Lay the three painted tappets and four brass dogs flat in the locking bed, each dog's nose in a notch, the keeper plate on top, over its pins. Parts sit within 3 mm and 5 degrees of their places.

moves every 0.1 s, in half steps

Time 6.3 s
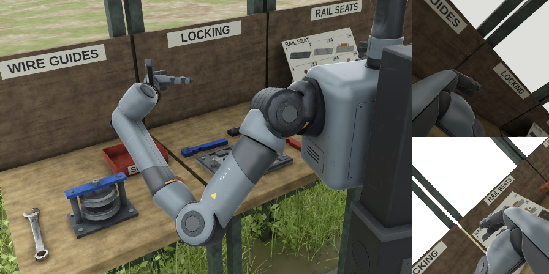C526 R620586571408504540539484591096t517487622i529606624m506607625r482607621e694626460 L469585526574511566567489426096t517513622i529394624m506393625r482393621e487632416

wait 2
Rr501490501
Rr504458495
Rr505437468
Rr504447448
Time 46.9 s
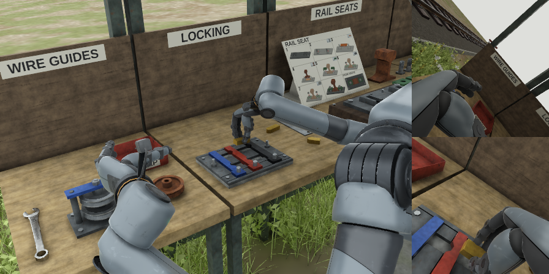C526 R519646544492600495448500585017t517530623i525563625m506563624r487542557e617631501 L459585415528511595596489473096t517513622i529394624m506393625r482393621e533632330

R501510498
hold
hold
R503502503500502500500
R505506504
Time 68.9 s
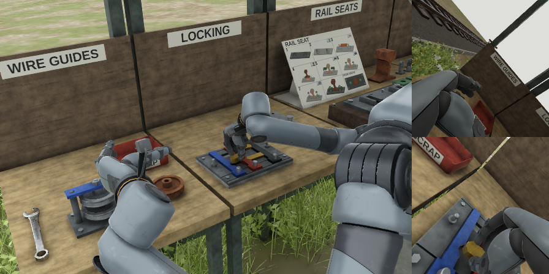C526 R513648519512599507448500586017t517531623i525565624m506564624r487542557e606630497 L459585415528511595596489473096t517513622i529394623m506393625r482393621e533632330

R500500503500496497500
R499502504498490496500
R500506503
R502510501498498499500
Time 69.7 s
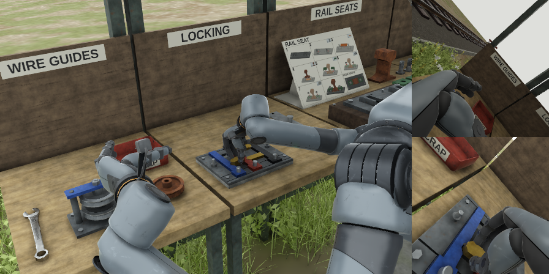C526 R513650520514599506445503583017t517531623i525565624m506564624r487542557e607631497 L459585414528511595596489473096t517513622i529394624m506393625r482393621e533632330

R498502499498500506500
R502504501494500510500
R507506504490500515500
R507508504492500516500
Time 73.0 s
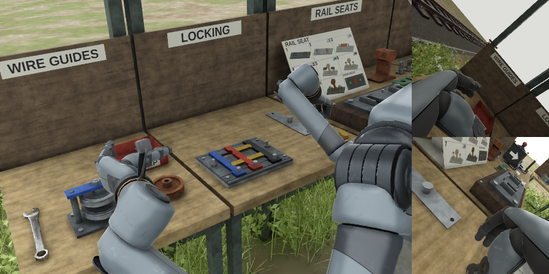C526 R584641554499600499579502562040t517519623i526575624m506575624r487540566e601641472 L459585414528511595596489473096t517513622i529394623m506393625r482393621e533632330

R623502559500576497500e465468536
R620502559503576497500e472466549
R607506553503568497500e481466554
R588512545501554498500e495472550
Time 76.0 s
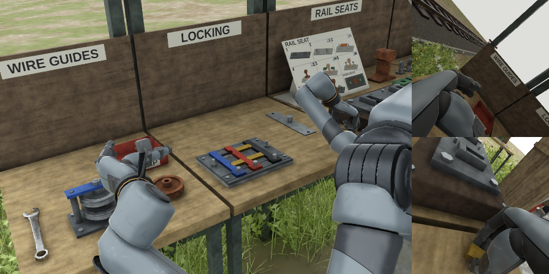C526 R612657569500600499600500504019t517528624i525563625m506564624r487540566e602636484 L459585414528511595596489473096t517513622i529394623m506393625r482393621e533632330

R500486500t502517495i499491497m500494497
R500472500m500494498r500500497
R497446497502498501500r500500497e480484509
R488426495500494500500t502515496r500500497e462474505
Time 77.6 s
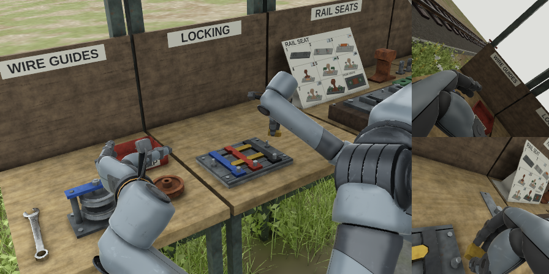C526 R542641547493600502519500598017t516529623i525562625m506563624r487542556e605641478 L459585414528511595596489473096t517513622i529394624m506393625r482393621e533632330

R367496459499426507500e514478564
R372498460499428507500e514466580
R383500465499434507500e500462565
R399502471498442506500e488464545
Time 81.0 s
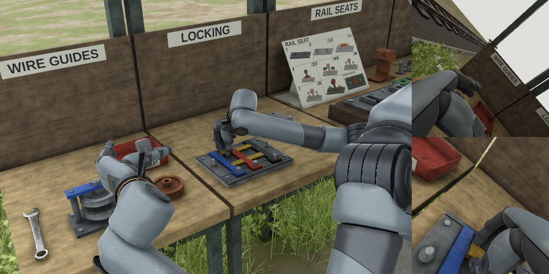C526 R504652535504600501453501588017t517529623i525562625m506563624r487542556e599628495 L459585415528511595596489473096t517513622i529394623m506393625r482393621e533632330

R500484500
R502488501
hold
hold
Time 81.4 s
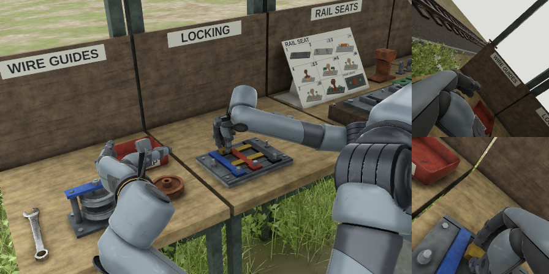C526 R504649535504600501453501588017t517529623i525562625m506563624r487542556e599628495 L459585415528511595596489473096t517513622i529394624m506393625r482393621e533632330

hold
R503494500494498513500
R506490499488498524500
R507494501492500516500
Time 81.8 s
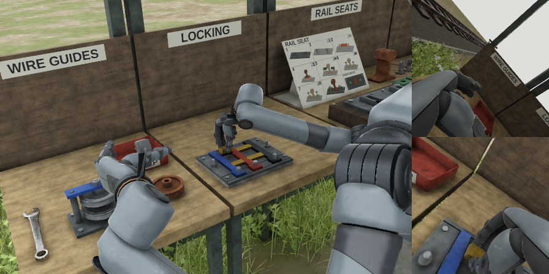C526 R504648535493600495452501588017t517529623i525562625m506563624r487542556e602630494 L459585414528511595596489473096t517513622i529394623m506393625r482393621e533632330

R503504503498500506500
R500510500
R498510499
R503504500
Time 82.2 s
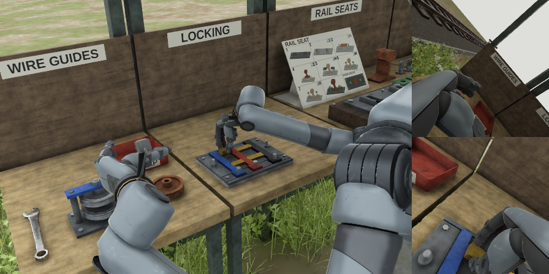C526 R504650535492600495452501588017t517529623i525562625m506563624r487542556e603631494 L459585415528511595596489473096t517513622i529394624m506393625r482393621e533632330

R506502502
R503504503502500494500
R498508499506500490500
R495510496510500485500
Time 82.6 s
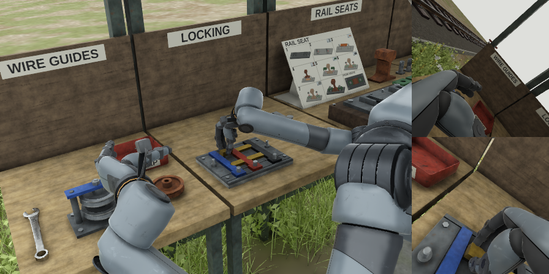C526 R505652535498600498452500588017t517529623i525562625m506563624r487542556e602631494 L459585414528511595596489473096t517513622i529394624m506393625r482393621e533632330

R495510496508500484500
R497506497506500490500
R498506499
hold
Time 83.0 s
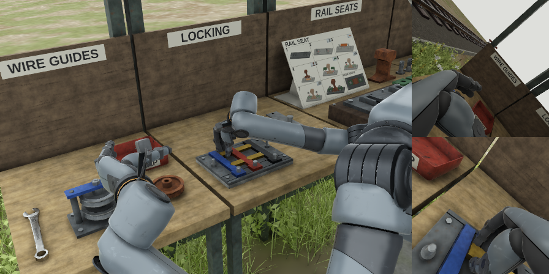C526 R504653535504600502452500588017t517529623i525562625m506563624r487542556e600629494 L459585414528511595596489473096t517513622i529394623m506393625r482393621e533632330

hold
Rt502512497i500494499m500496499r500501500
Rt501504499i500498499m500499499r500501500
Rt500499500i500501500m500501500r500499500
R500498500t500499500i500501500m500501500r500499500
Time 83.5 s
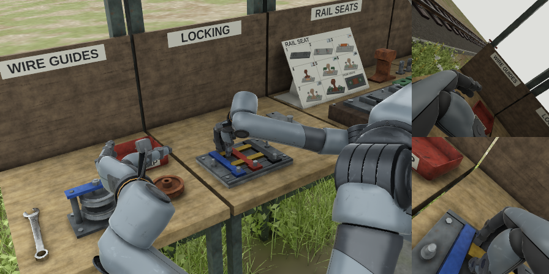C526 R504653535504600502452500588019t517528623i525563625m506564624r486543556e600629494 L459585414528511595596489473096t517513622i529394624m506393625r482393621e533632330

R500488500t500498500i500502500m500502500
R502474501t500498500i500502500m500503500
R505454504501498498500t500494500i501507500m500506500r500500502
R511440509501498496500t500489500i501512500m500511500r500499505e493480520
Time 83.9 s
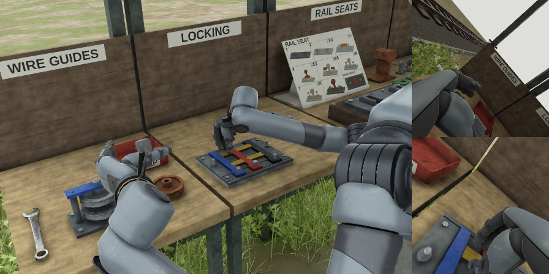C526 R505648535504600502451500587025t517525623i525566625m506568624r487542557e599628495 L459585414528511595596489473096t517513622i529394624m506393625r482393621e533632330

R528452529504500493500t500491500i501511500r500499508e507482526
R550476549507500488500r500498506
R572492570510498482500r500500505
R584498583511498478500r500500503
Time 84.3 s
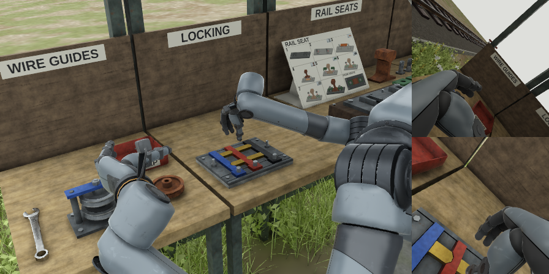C526 R515641545513599507451500587044t517517623i526577625m506577624r487540564e603625501 L459585414528511595596489473096t517513622i529394623m506393625r482393621e533632330

R590500588514498477500
R592502590514498477500
R592502590514498477500
R592502590514498477500e556482533
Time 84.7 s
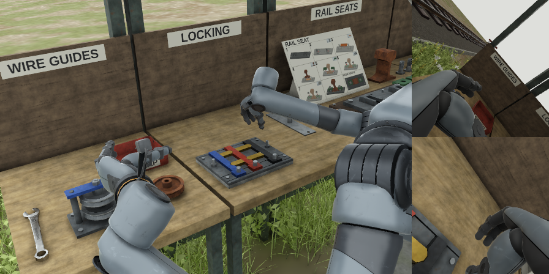C526 R535641565529594517449500586044t516516623i526577625m506577624r487540566e614624508 L459585414528511595596489473096t517513622i529394623m506393625r482393621e533632330

R592502590514498477500
R592502590515500476500
R590504588514500477500
R589502587515498479500
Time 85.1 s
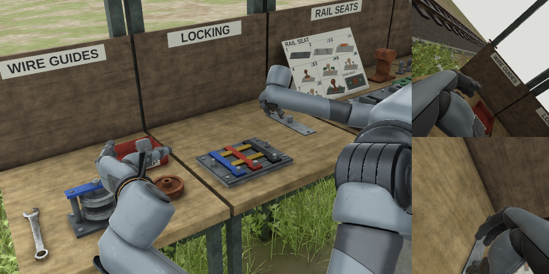C526 R556641585544586526449500586044t516516623i526577625m506577624r487540566e626620513 L459585414528511595596489473096t517513622i529394624m506393625r482393621e533632330

R580502579514498480500
R567508566511498483500
R545520543506498490500
R523532522505500494500
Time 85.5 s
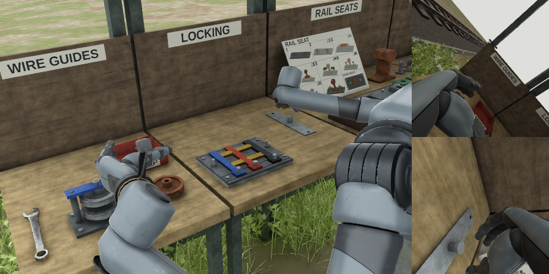C526 R571643599554578533447500585044t516516623i526577625m506577624r487540566e633618515 L459585415528511595596489473096t517513622i529394623m506393625r482393621e533632330

R508532509503500497500
R502524501
R500514497
hold
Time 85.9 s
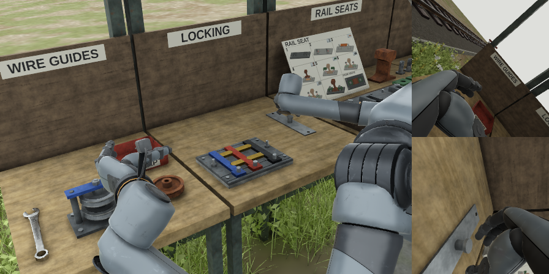C526 R572648600555576534447500585044t516516623i526577625m506577624r487540566e633619514 L459585415528511595596489473096t517513622i529394623m506393625r482393621e533632330

hold
hold
hold
R494498508500498500500t500503500i500497500m500498500
R488502511498496499500i500498500m500499500
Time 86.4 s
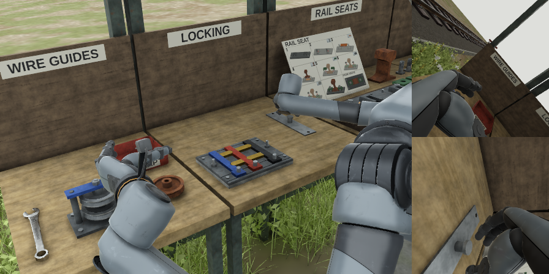C526 R571648601555576534446500584042t517517623i526576625m506576624r487540566e632619515 L459585414528511595596490473096t517513622i529394623m506393625r482393621e533632330

R491518508t501508499i500496499m500497499r500500499
R497532503t500501500i500499500m500500501r500500501e500502500
R500534500t501505500i500496500m500497500r500500499
R500528500t500498501i500500501m500499501r500500501
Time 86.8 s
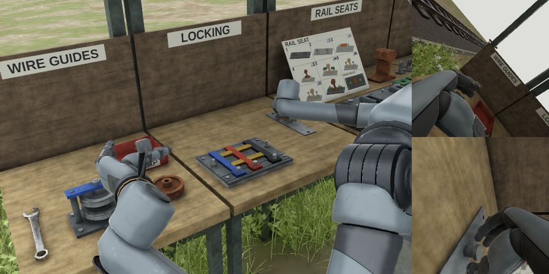C526 R570654602555576534446501584035t517522623i526573625m506574625r487540566e631619515 L459585415528511595596489473096t517513622i529394624m506393625r482393621e533632330

R500516500t500504500i500498500m500498500r500500499
Rt500498500i500501500m500500501r500500501
Rm500500499
Ri500502500m500501500
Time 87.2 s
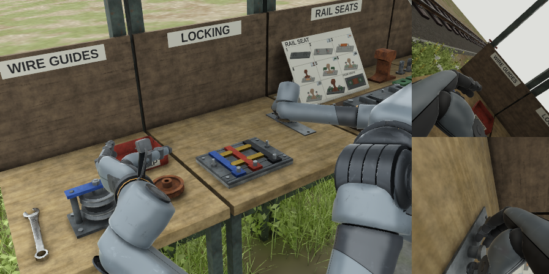C526 R570655602555576534446501584035t517521623i526572625m506573625r487540567e631619514 L459585414528511595596489473096t517513622i529394623m506393625r482393621e532632330

Rt500502500i500497500m500496500
Rt500509500i499491500m500491500
R500500500501498498500t500512500i499488500m500488500
Rt500505499i500497499m500498499r500500499
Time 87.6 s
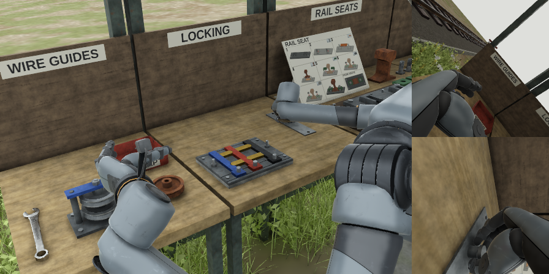C526 R570655602555576535445501584022t517527623i525565625m506566625r487540567e631620514 L459585414528511595596489473096t517513622i529394623m506393625r482393621e532632330

Rt501515496i500494498m500493497r500500497
Rt503526490i499489496m500487494
Rt502521493i499491497m500489496r500500497
Rt501519493i499492497m500489495r500500497
R498496499t501522491i499490496m500488494r500500497
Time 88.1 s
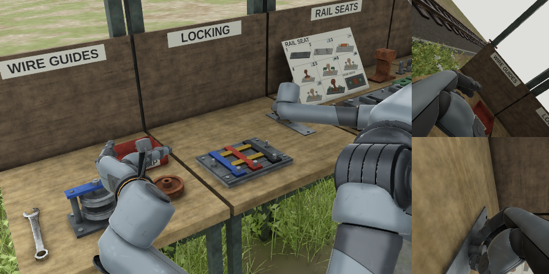C526 R570656602555576535445501584014t518533622i525562623m506565624r487540563e631620514 L459585415528511595596489473096t517513622i529394623m506393625r482393621e532632330

R498486499t501526489i499488496m500486494r500500497
R498472499500502500500t502529487i499487495m500484493r500500497
R498444499t502530486i499486495
R496418492500496500500t503532485i499483494m500480491r500501497
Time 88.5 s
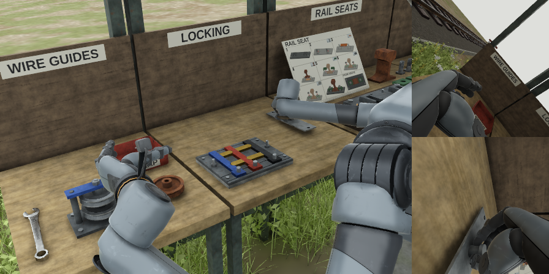C526 R570651602555576535446501584013t518534622i525562623m506565624r487540559e631618515 L459585415528511595596489473096t517513622i529394623m506393625r482393621e532632330

R486418476502486501500
R473440454502474501500
R455468429502458501500r500501499
R441486409502444501500t502530486i499485494m500481491e550510487
